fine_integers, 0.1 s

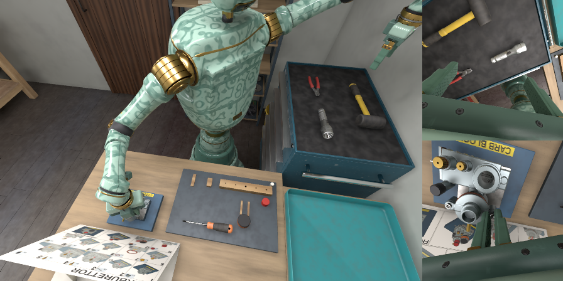R 188 -572 109, 0 0 -100, 41 91 0, 8. L 458 361 476, 0 0 -100, 0 -100 0, 110. Base. Camera 554 -514 867, -45 39 -80, 66 75 0
18840,-57235,10915,-6617,-30704,43,776,45769,36095,47619,31404,19,38,11000,0,0,0

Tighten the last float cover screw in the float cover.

18851,-57224,10903,-6668,-30703,48,0,45791,36099,47611,31403,19,35,11000,16,7,3
